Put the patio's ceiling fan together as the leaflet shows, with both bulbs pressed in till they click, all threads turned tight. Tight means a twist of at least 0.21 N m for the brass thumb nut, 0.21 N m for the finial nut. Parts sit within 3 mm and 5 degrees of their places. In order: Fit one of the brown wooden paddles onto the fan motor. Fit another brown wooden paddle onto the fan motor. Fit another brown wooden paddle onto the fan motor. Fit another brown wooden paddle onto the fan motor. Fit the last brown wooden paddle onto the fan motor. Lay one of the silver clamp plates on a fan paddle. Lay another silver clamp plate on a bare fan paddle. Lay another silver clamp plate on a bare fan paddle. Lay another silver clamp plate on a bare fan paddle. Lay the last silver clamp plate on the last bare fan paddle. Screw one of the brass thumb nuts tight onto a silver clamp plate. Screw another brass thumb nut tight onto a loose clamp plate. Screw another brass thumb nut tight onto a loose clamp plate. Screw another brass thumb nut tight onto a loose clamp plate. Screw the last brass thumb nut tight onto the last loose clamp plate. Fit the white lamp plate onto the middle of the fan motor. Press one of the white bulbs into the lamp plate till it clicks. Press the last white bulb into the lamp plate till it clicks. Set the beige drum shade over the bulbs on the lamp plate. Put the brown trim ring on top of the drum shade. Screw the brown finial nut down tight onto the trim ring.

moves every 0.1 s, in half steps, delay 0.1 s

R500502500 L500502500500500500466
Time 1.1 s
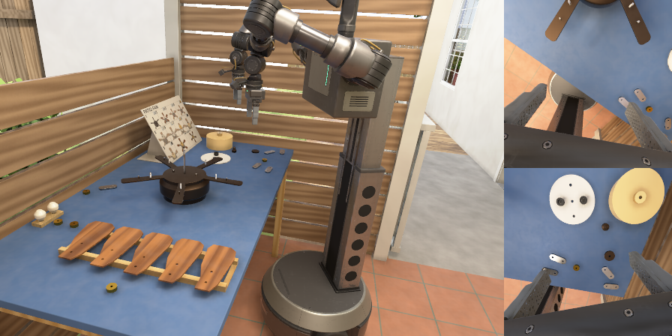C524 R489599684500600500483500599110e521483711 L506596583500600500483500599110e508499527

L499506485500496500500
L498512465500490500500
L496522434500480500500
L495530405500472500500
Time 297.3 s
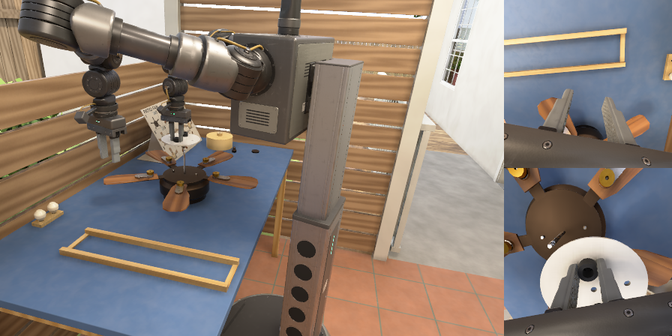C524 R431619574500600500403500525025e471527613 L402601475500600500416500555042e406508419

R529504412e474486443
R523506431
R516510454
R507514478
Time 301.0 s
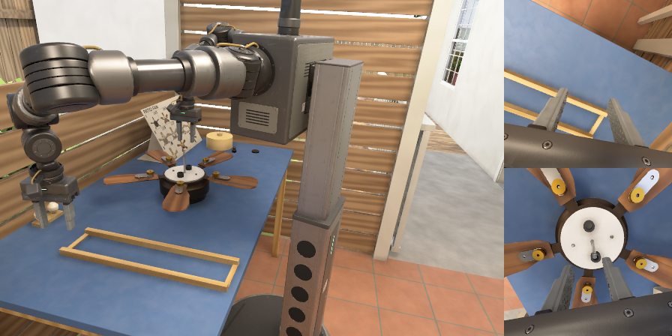C524 R444613565499600500403499525040e472519613 L384630423500600500400500502056e422532387

R573484613 L457564386500464500500
R572484611e591480591 L457566386501464502500
R574482610e600476588 L457566386499464503500e487538513
R572480611 L458562390499466503500e483548523
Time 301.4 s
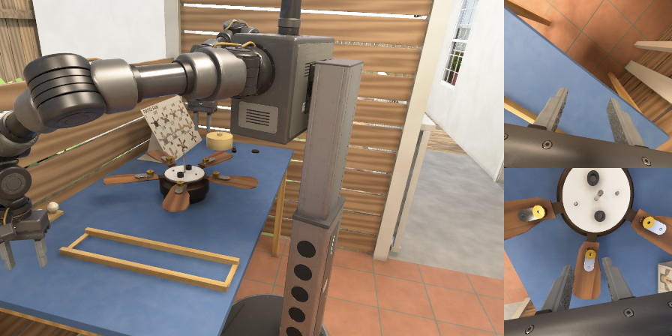C524 R458609586499600500403499525040e488516633 L376642401501600500402501479056e423537386

R573482608 L462558401501468502500
R572482611 L469546422501474502500
R571482609 L475534447501482502500
R568482606e620490548 L485518475
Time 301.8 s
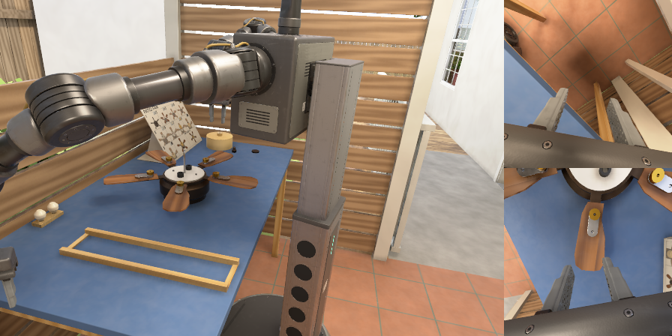C524 R471605607499600500403499525040e509513648 L369652381500600500409500458056e419546391

R562484593e608476532
R551488574e582474516 L500504500498500501500
R534492550e556488510
R518496528
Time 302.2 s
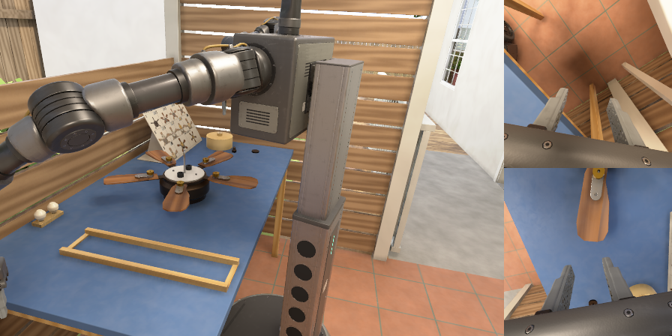C524 R483602625499600500403500525040e531510656 L367654378500600500411500455056e418549394

hold
L498502501
hold
hold
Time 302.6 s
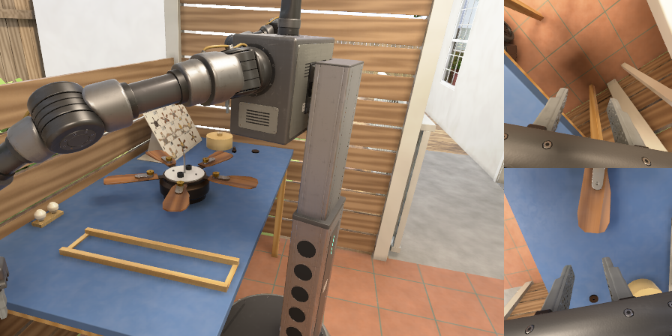C524 R485601629500600500403500525040e535510657 L367655378500600500411500455056e418549394

B500500497
B500500488
B500500474
L499502504 B500500460
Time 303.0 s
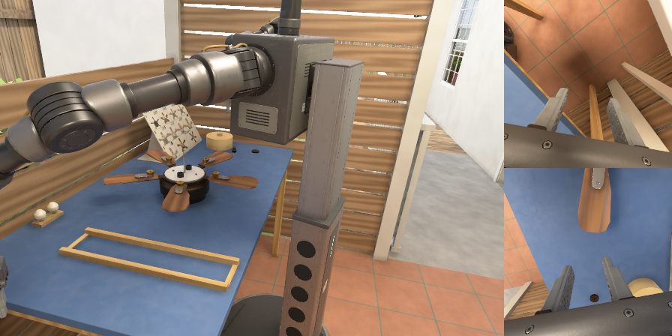C524 R487601629500600500404500526040e536510657 L366655380500600500410500456056e417549395

R503504503 L498500507 B500500448
R505504502500502500500 B500500438
R505502502 B500500430
B501500424
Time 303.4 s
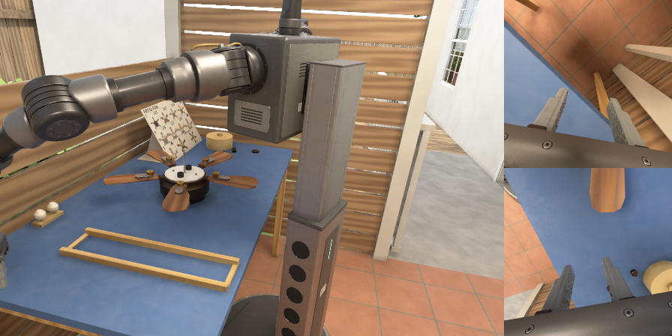C524 R505601635500600500408500540040e558510655 L351655405500600500405500469056e403549413

L500502500 B501500421
B501500421
L499502503 B500500422
B501500428
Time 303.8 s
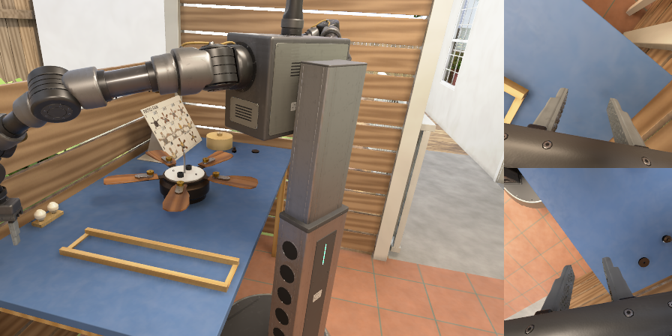C524 R536601639500600500420500560040e592510647 L334655449500600500400500491056e387549445

B501500435
L501502496 B501500444
R497502499 B501500455
B501500469
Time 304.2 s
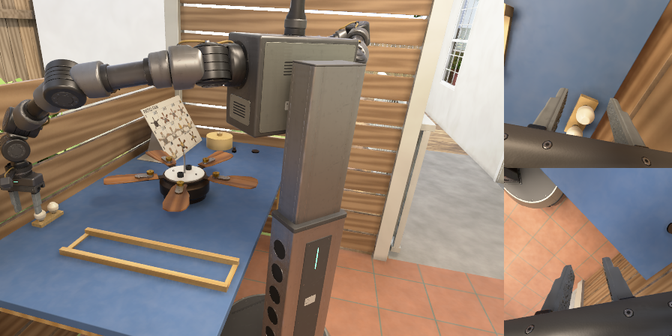C524 R563601636500600500433500574040e619510634 L328654489500600500401500510056e379549475

R497502499 L499502496 B501500482
L499504496
R496500499500498500500 L500504494
hold
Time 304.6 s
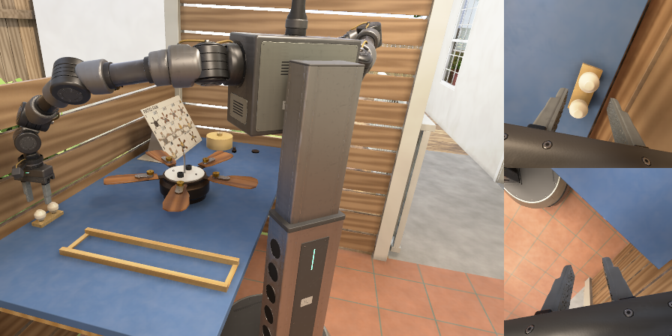C524 R571601635500600500437500578040e627510628 L328654502500600500401500516056e378549485

hold
hold
hold
L501508491
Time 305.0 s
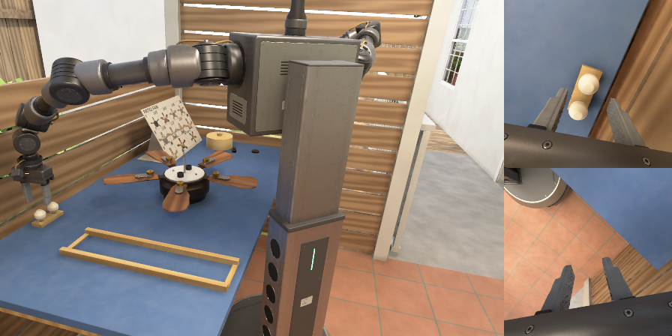C524 R570601635500600500437500577040e626510629 L328655501500600500401500516056e378549485

L499518485
L499526485500498500500
L501526496
L502518499
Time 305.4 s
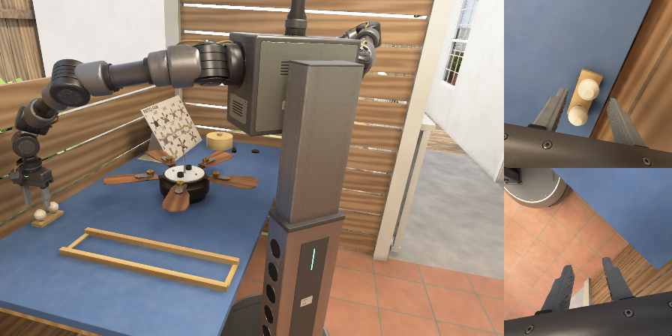C524 R570601635500600500437500577040e626510629 L328657499500600500401500516056e378551484

hold
L500502500
hold
hold
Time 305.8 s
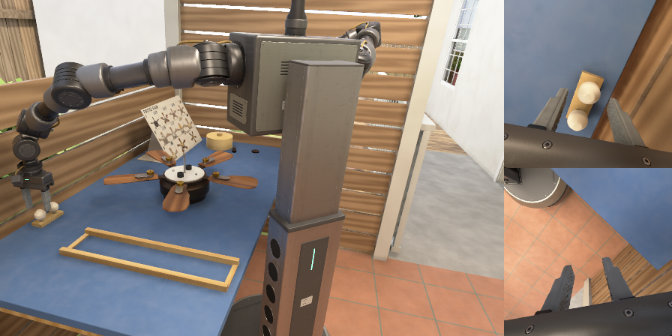C524 R570601635500600500437500577040e626510629 L328659499500600500401500515056e378552485

hold
hold
L499502503
hold
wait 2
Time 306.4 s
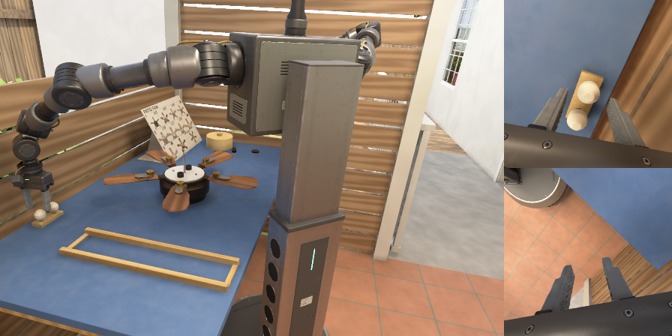C524 R570601635500600500437500577040e626510629 L328659500500600500401500515056e378553486

L500518500
L499536503
L499546503
L499544503500500500466
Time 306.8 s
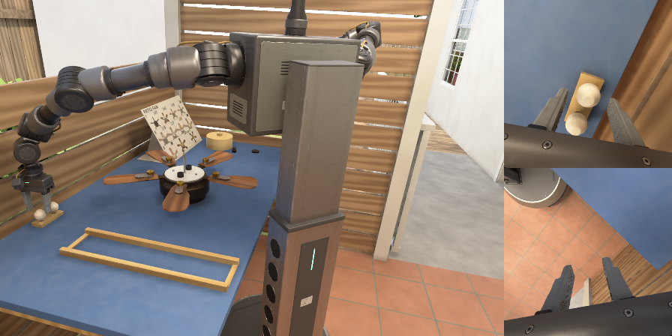C524 R570601635500600500437500577040e626510629 L328663500500600500401500515056e379555487

L500528500
L500514500
hold
hold
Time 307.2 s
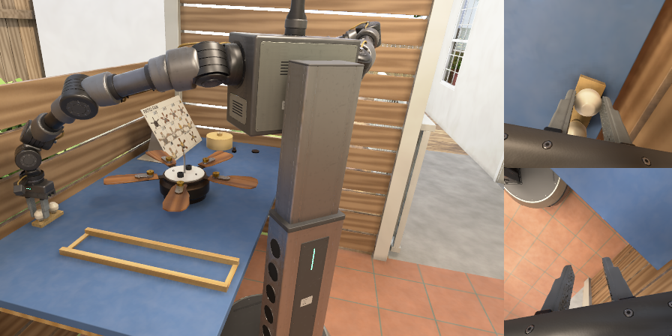C524 R570601635500600500437500577040e626510629 L327667500500600500401500515033e380561490

hold
L498498501
L498478501
L501454502
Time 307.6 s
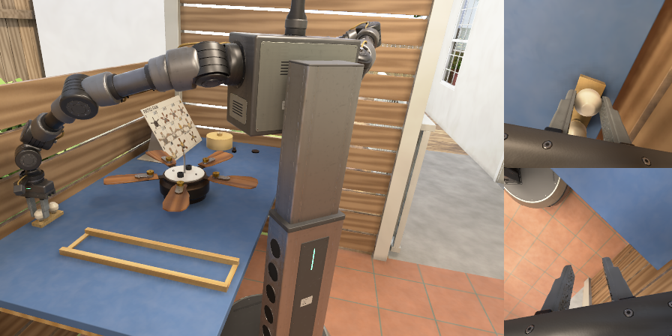C524 R570601635500600500437500577040e626510629 L327667500500600500401500515033e380561490

L512432504
L529422511
L560430526500502500500
L588444542499504498500
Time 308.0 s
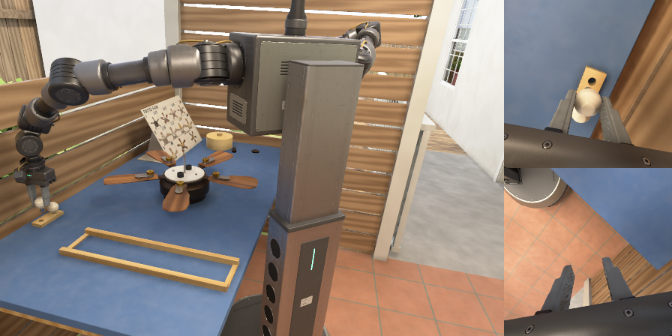C524 R570601635500600500437500577040e626510629 L330654502499600500401499515033e378549483

L607456554499504498500
L612460556499504498500
L615462558
L615460558499504498500
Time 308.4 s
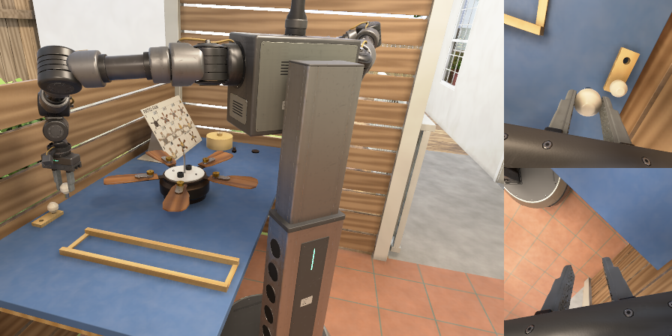C524 R570601635500600500437500577040e626510629 L350645511499600500402499518033e378540471

L615462558
L616466555499504498500
L617472557e493488528
L618478559501504497500
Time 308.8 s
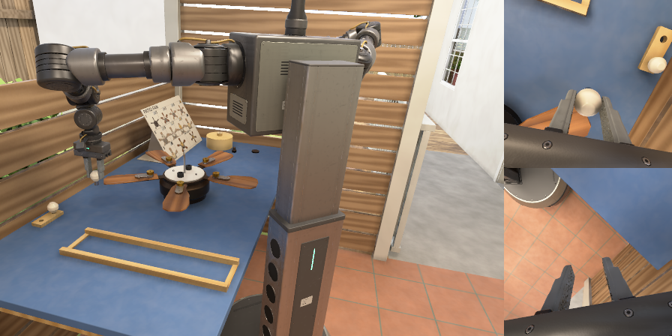C524 R570601635500600500437500577040e626510629 L372637522499600499402499520033e378538470

L619484558
L621492558499504498500
L619498558
L620502560500504500500
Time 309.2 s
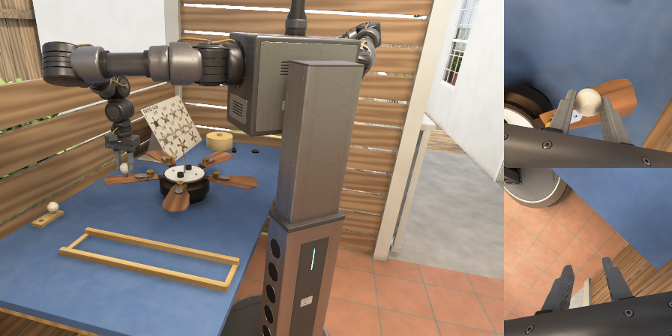C524 R570601635500600500437500577040e626510629 L397634535499600500403499523033e376538485

L619504558e507508625
L620502560500504500500
L614502556499504498500
L604502551
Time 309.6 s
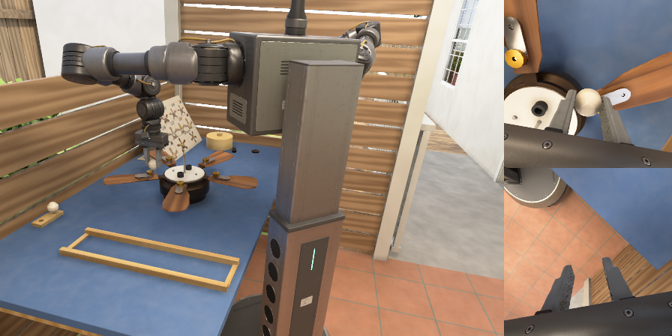C524 R570601635500600500437500577040e626510629 L417634545499600500403499525033e378540504

L581502538
L558502527500502500500e527496578
L530502513e515490544
Le507488521
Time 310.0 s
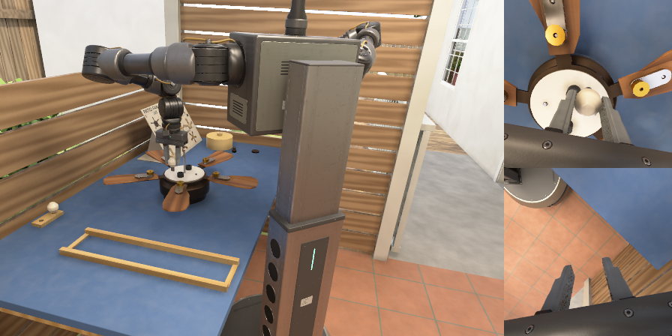C524 R570601635500600500437500577040e626510629 L432634552499600500403500526033e383542523

hold
hold
L500502500
L508504504
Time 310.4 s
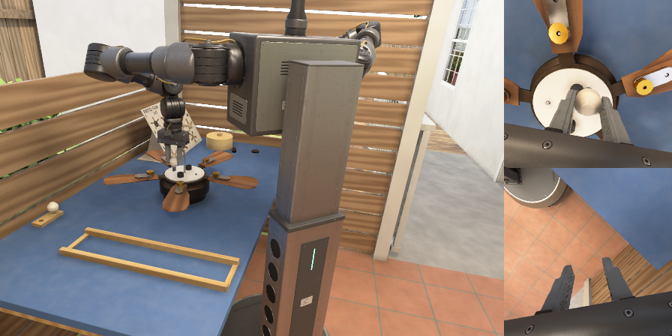C524 R570601635500600500437500577040e626510629 L432634552500600500404500526033e384541526

L521506512
L529510516
L526514514
L516520509
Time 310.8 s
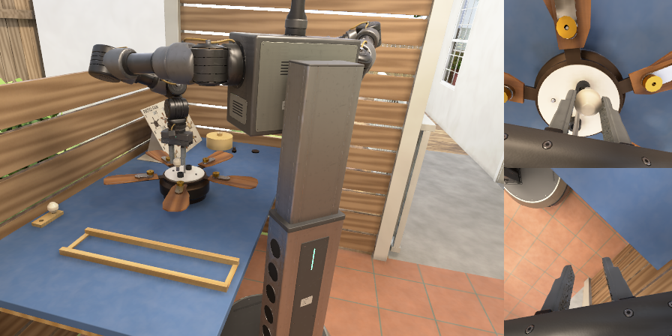C524 R570601635500600500437500577040e626510629 L436635554499600499404500526033e386542530

L508526504
L501528497
L499528498
L499526498
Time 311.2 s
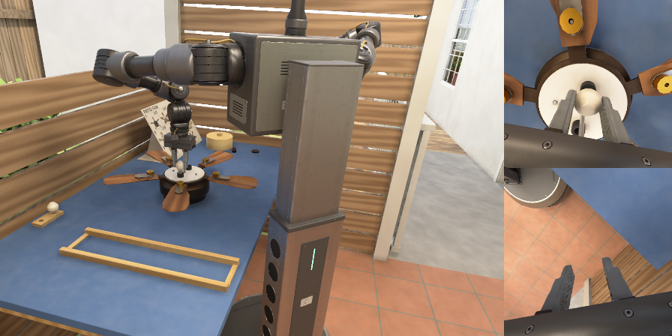C524 R570601635500600500437500577040e626510629 L438640555500600499404500526033e388545533

L500526500
L500522500
L500530500
L500532500
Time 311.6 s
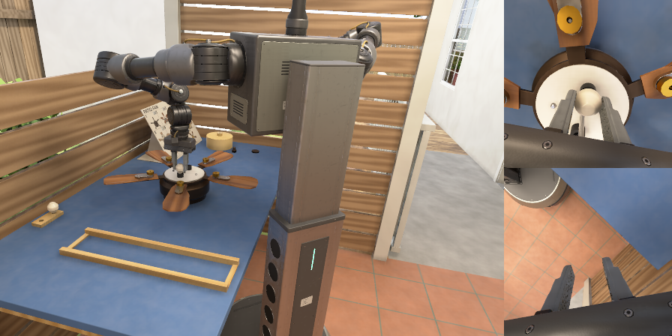C524 R571601634500600500437500577040e626510629 L438642555499600500404499526033e388548532

hold
L500526500
L499516498
L499506498
L500496500
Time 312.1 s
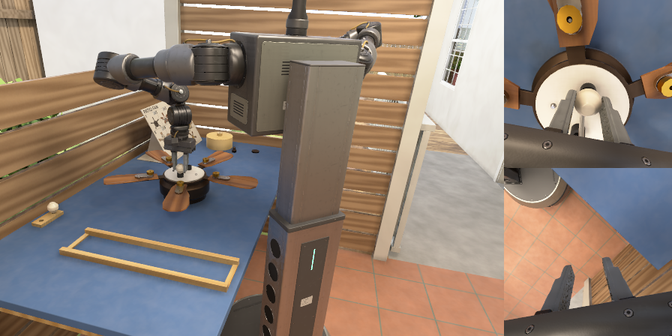C524 R570601635500600500437500577040e626510629 L438642555499600500404499526033e388548532

L500492500
L500492500
hold
hold
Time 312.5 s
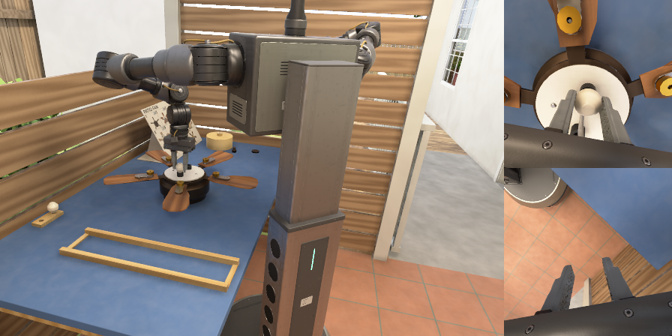C524 R570601635500600500437500577040e626510629 L437641555500600499404500526033e388547532

L500500500
hold
L500506500
L500512500502500499515
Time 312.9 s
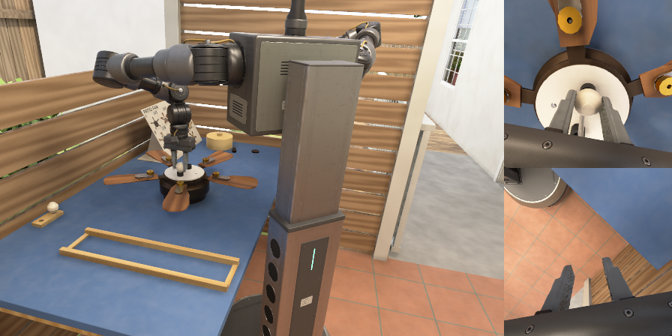C524 R570601635500600500437500577040e626510629 L437641555499600499404500526033e388547532

hold
hold
hold
L500500500
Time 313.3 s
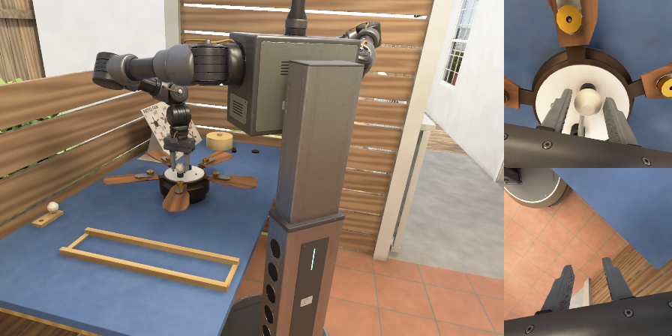C524 R570601635500600500437500577040e626510629 L437642555500600500404500526048e388548532

L500480500
L497456499500500500508
L485434494e488436489
L466432486e479416471
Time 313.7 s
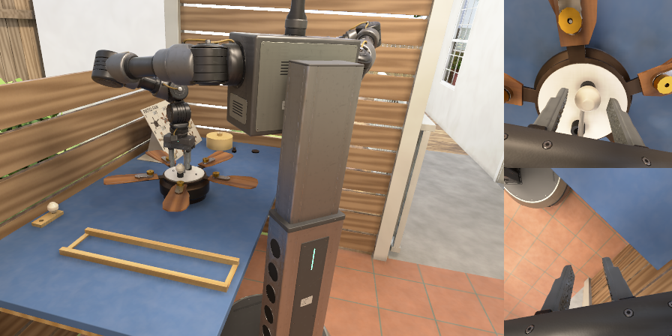C524 R570601635500600500437500577040e626510629 L437636555500600500404500526056e386542531

L431452473e464434426
L400480460e454466385
L379500451e456488361
L370502449
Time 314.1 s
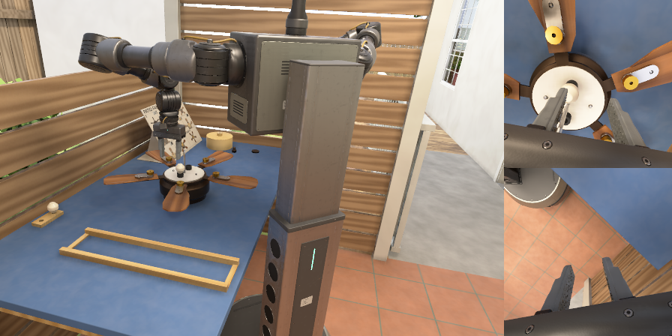C524 R571601635500600500437500577040e626510629 L426628550500600500404500526056e381534519

L370504449
L376502452
L376508454
L376514452
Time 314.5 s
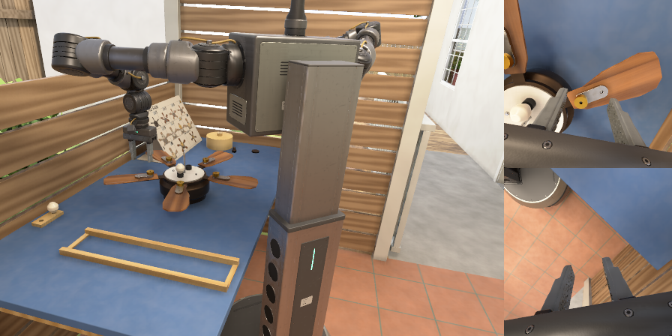C524 R570601635500600500437500577040e626510629 L402628541500600500404500526056e376533493

L376526452
L378534453
L381546456
L385552455498498501500
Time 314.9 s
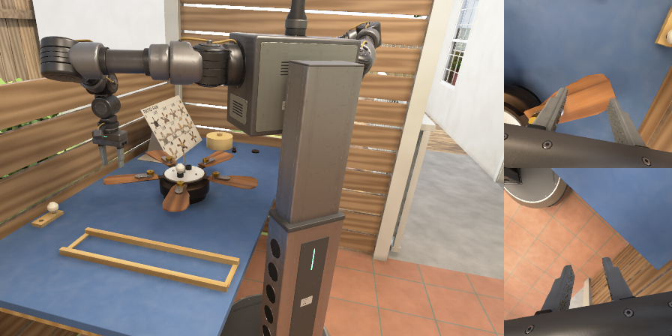C524 R570601635500600500437500577040e626510629 L378632532500600500404500526056e377535478

L383556456
L386558457
L386558459e500520530
L388558458e499526545
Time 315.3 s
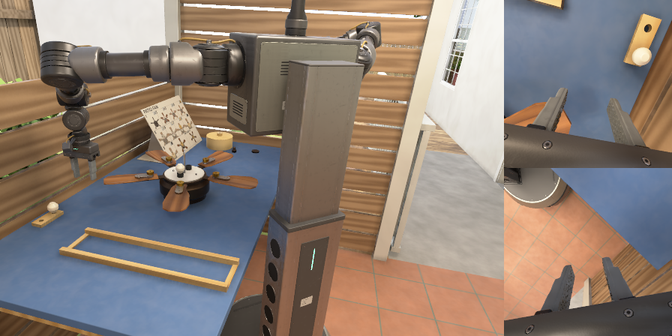C524 R570601635500600500437500577040e626510629 L356642523501600499403501525056e377539478

L391556459e501534557
L403556464501500502500
L436554480
L469550490
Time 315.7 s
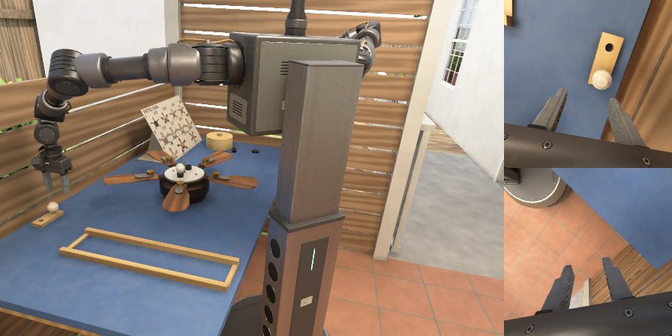C524 R570601635500600500437500577040e626510629 L335652515501600500403501525056e377545488

L494534500
hold
hold
L500502500
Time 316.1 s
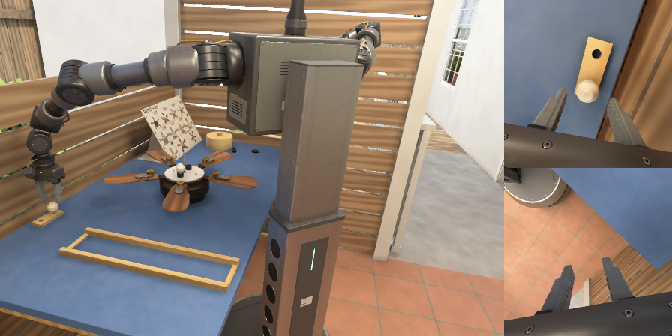C524 R570601635500600500437500577040e626510629 L331659514500600500403500525056e378551493

hold
hold
L501520502
L503538501
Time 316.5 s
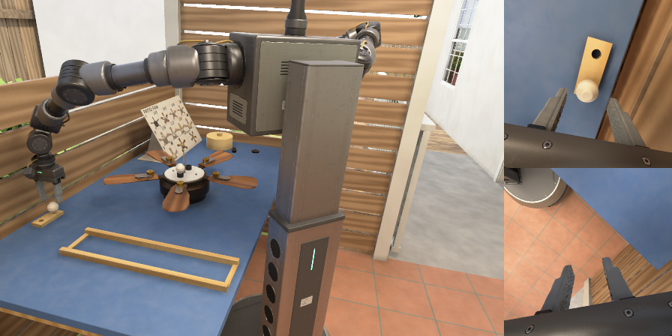C524 R570601635500600500437500577040e626510629 L331659514500600500403500525056e378552493

L502548499
L500544500500500500465
L498530501
L500514500
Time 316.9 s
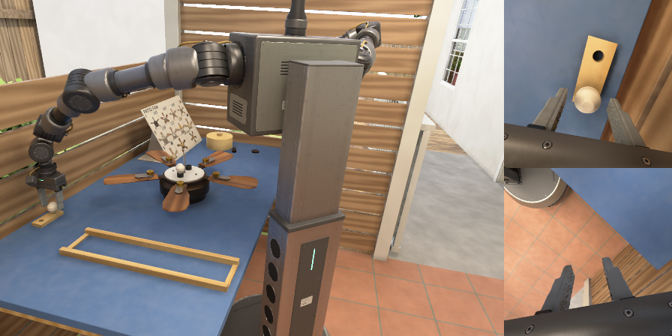C524 R570601635500600500437500577040e626510629 L331667514500600500403500525049e380559497

hold
hold
hold
L500498500
L500480500
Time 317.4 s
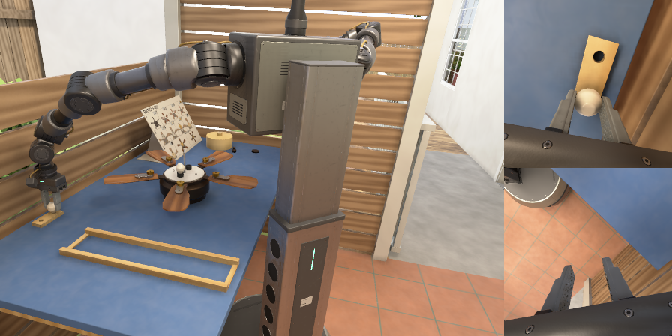C524 R570601635500600500437500577040e626510629 L331667514500600500403500525033e380559497

L501456502
L505432509
L515420518
L530418545
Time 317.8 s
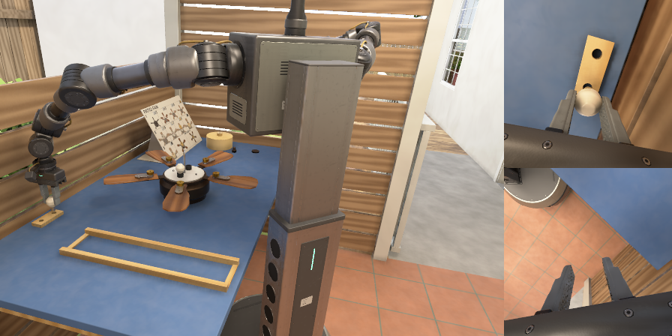C524 R570601635500600500437500577040e626510629 L331660514500600500403500525032e378553494

L547426570
L560434589
L566438594
L572444594
